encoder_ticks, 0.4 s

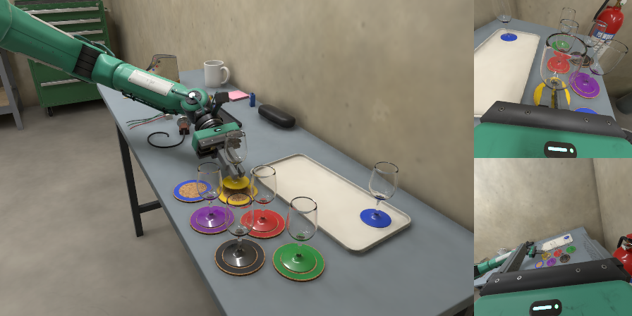R joints 30 14 -17 132 -121 65 6, 517 -15 391, 45 89 -7, 86 -46 -23, 110. L joints -25 57 13 99 -67 32 -64, 526 507 53, 78 -45 -44, -50 -87 0, 7. Torso joints 678. Camera 866 -92 468, -43 76 -48, 87 49 -1
2395,2208,1850,3546,676,2791,2121,110,1767,2697,2192,3176,1281,2416,1318,7,678

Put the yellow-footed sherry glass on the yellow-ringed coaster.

2395,2208,1850,3547,676,2791,2121,110,1793,2688,2159,3166,1271,2405,1315,1,678
